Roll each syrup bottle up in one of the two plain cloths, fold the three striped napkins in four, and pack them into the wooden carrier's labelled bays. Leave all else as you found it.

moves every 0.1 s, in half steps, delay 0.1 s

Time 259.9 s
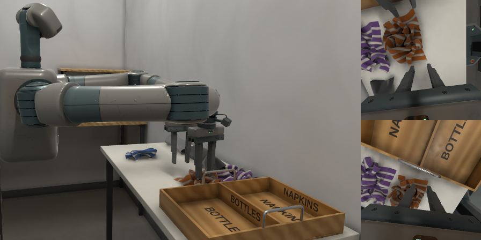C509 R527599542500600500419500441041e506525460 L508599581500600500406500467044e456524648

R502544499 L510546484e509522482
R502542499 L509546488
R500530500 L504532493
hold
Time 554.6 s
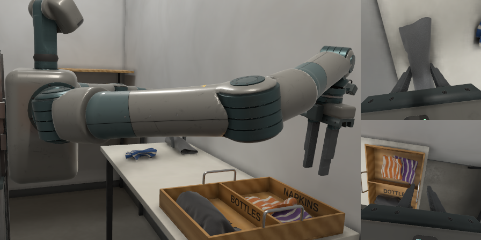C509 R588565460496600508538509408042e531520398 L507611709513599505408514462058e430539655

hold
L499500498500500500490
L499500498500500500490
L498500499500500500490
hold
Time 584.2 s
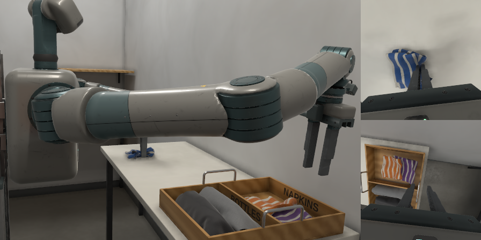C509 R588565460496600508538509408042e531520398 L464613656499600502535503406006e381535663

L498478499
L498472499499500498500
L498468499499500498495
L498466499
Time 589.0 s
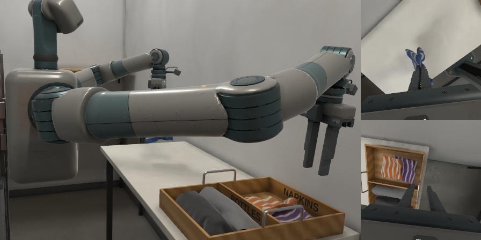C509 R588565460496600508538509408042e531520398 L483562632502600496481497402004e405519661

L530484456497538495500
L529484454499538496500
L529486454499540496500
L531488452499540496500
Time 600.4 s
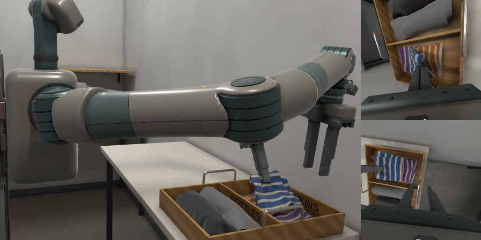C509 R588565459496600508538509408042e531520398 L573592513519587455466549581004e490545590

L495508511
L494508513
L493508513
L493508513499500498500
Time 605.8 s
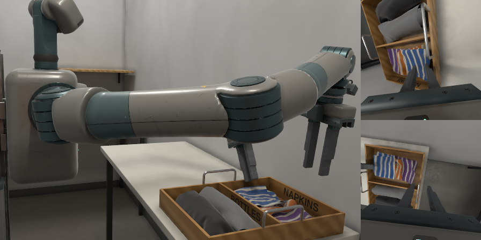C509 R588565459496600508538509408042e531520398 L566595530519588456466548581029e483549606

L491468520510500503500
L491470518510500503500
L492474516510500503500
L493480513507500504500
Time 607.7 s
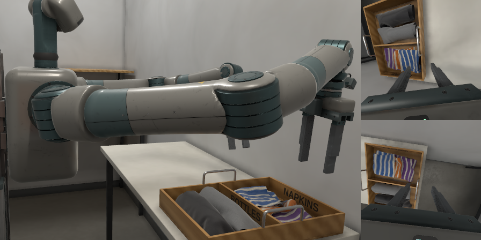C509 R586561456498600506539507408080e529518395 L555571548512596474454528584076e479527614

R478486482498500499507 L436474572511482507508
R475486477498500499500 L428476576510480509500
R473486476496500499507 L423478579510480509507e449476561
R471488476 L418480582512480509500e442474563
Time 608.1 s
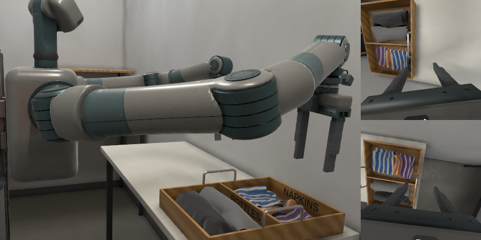C509 R583559453498600505539506408087e527517393 L545567558511597480445522581084e474524622

R469488475496500499507 L414480585512480509508e443476559
R468488473 L412482584512482509500e439482560
R468488473496500499507 L412484582510482509507e437482558
R468490473 L415486581510482509500
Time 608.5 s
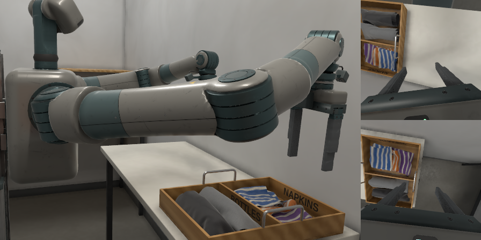C509 R579557449499600503539503408101e525517388 L531564572508599488435514575099e463520632

R469490475496500499507e481490476 L416486577510482509508
R471492476e479490476 L419488574510484509500e436480547
R471492478498500499506 L424490569511484507507e433466542
R474492481498500499500 L430492560509486506500e436468537
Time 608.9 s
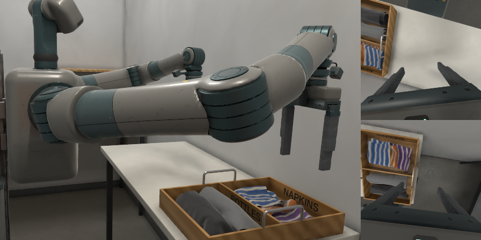C509 R574555444499600501539501408115e521516384 L517561585504600494427507568114e452517642

R476494481498500499507 L439494552507488506508e444476531
R481496485 L449496543505490505500
R485498488 L462498535505492503500
L475498522
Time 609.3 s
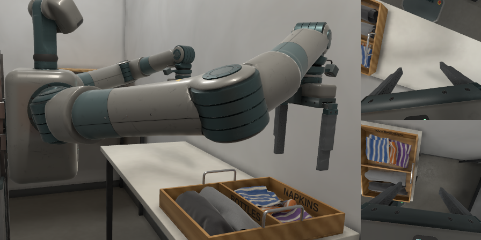C509 R570554441500600500539500408128e518516380 L506560595501600499421502562128e440513648

hold
R496500499
hold
hold
L496502499
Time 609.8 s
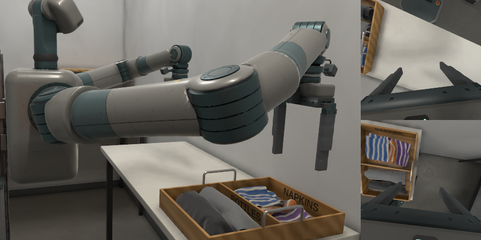C509 R569553440500600500539500408128e518516379 L504560597500600500421500561128e439513649

hold
hold
hold
hold
hold
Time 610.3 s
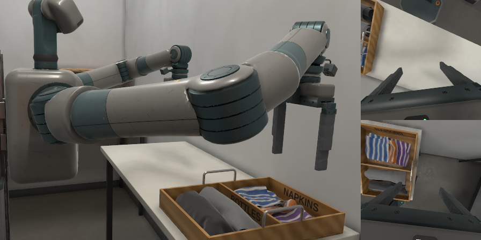C509 R569553440500600500539500408128e518516379 L503560597500600500421500561128e439513649

hold
hold
hold
hold
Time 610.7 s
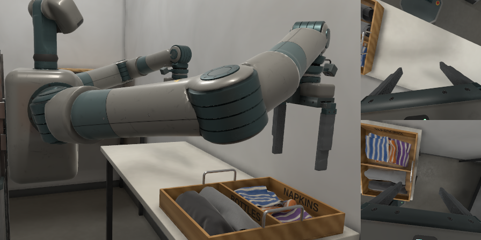C509 R569553440500600500539500408128e518516379 L503560597500600500421500561128e439513649

hold
hold
hold
hold
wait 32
done
